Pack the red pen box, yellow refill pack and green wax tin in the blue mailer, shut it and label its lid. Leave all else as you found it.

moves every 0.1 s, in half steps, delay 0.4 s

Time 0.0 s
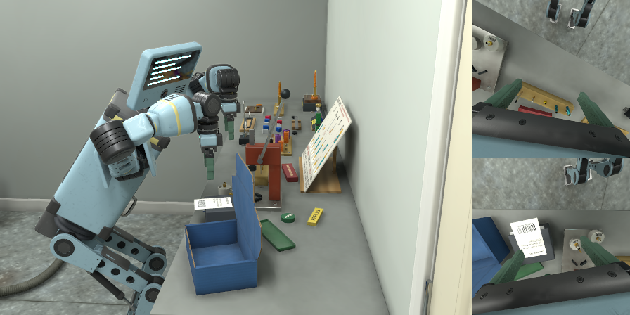C519 R478637607499600500486500599110e417595562 L492631697500600500485500599110e461595765

hold
R500496500 L500496500e504504500
R498484500e507502493 L498484500e512510497
R498470500e511496489 L498470498e514508495
R500460498e509480493 L498458498e511498491
R500448500500500498500e504466498 L498448500e507488487
R500450500e502464500 L498450500e505484487
R500456500e502464500 L500458500e503480490
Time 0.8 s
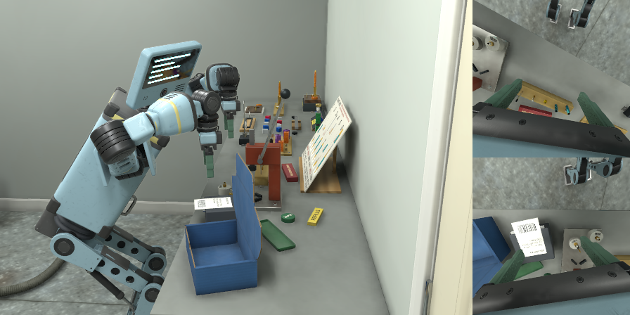C519 R477633607499600500486500599110e418595561 L492628697501600500485500599110e463596764

R500460500e502462500 L500462500e501478492
R500460500e500460500 L500460500e499474492
R500460500e500460500 L500460500e499472492
R500458500e500458500 L500458500500502498500e499470492
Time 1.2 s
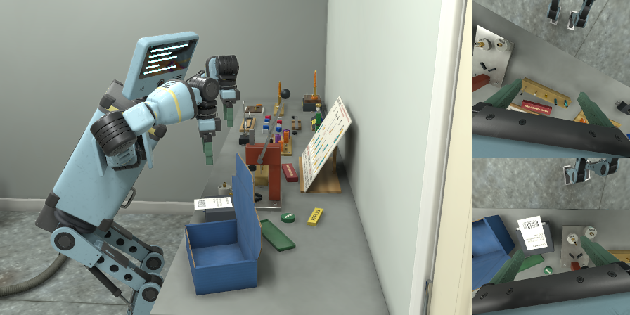C519 R478623607500600500486500599110e419587561 L491617697501600500485500599110e464593761

R500456500e498456500 L500456500e497466492
R500456500e498456502 L500456500e493460495
R500460500e498458502 L500460500e493460495
R500464500e500460500 L500466500e493464495
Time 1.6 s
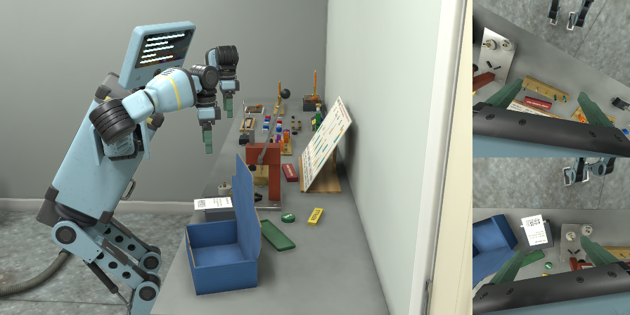C519 R478614607500600500486500599110e419579561 L491608697501600500485500599110e464587760

R502472500e502462498 L502474500500500502500e496466498
R502486502500500502500e504474498 Le498478500
R502500502
hold
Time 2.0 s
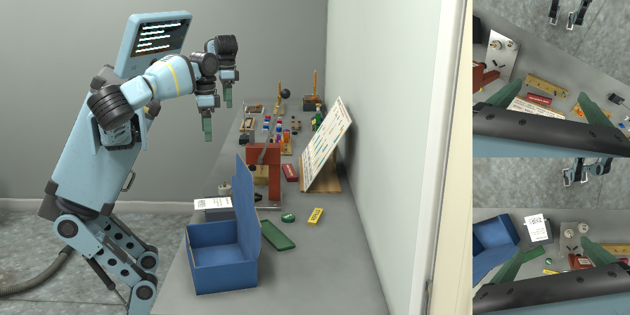C519 R477605607500600500486500599110e419569561 L491599697501600500485500599110e463579759

hold
L500496500
hold
B503502499
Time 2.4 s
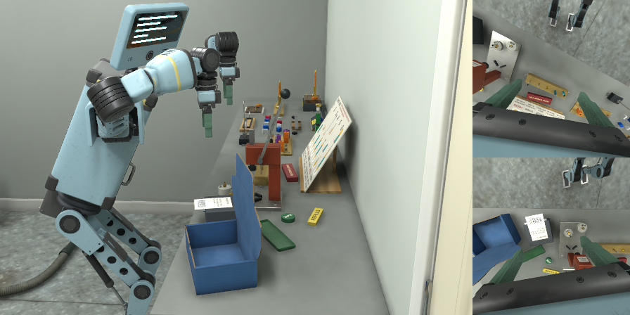C519 R478604607499600500486500599110e419566561 L492598698500600500485500599110e462576759

B511507497
B523515493
B534523490
B543528487
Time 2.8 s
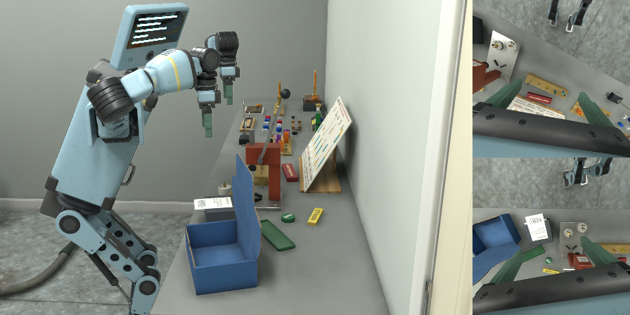C519 R478603607499600500486500599110e419566561 L492598697500600500486500599110e463576759

B547531486
B548531486
B544529487
B537524488
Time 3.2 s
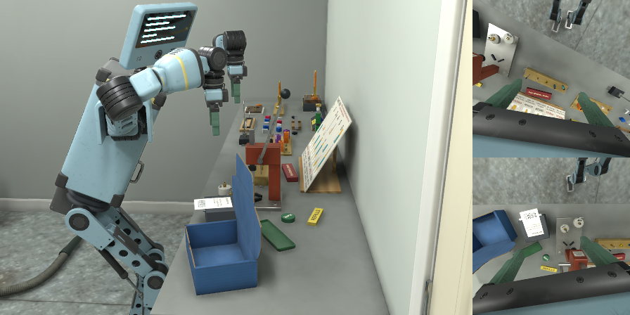C519 R487603615500600500489500599110e428566570 L504598705501600500488500599110e476576767

B528518491
B517511495
hold
hold
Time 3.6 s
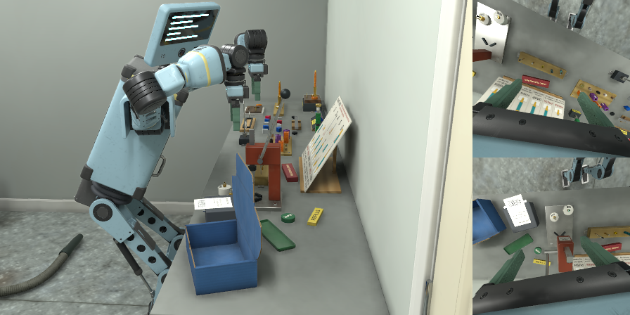C519 R502603626499600500493500600110e440566583 L522598715500600500492500600110e496576778

hold
hold
hold
hold
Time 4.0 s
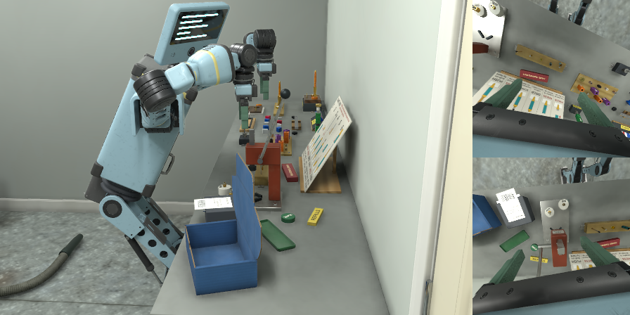C519 R505603628499600500494500600110e443566586 L526598717500600500493500600110e501576781

hold
hold
R503496486502506500460 L505502493501504494460e494488503
R507492471504512500460 L515506486503508486460e490474499
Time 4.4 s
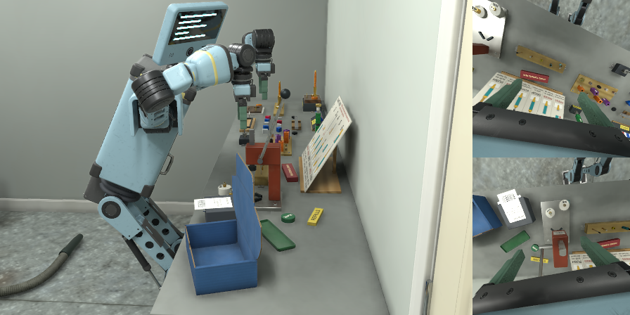C519 R505603628499600500494500600110e443566586 L526598717500600500493500600110e501576781

R510488457506518497460 L522508476504514478461e487472495
R513486448506522497460 L525510469503516470500e487468491
R514486442506524497471 L529512467505518467500e483466492
R516486440508526499500 L535512466505520467500e485472489
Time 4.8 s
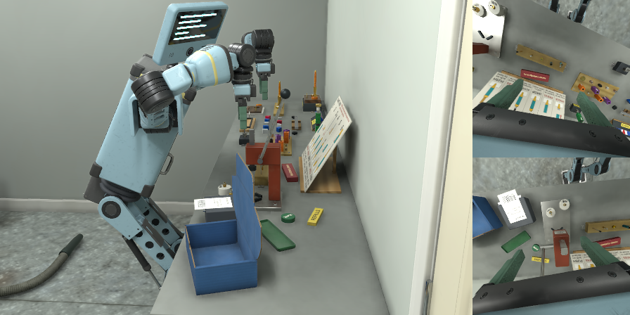C519 R505602625500600502498498600096e442568585 L527598715505600501496499600091e500573780

R518488440508528499500e490502497 L537512466503522468500
R520490442508528499500e488492501 L537512464503522468500
R521494448508528499500e494496501 L537512464503522468500
R519500450506528501500 L538512462503522470500e505514485
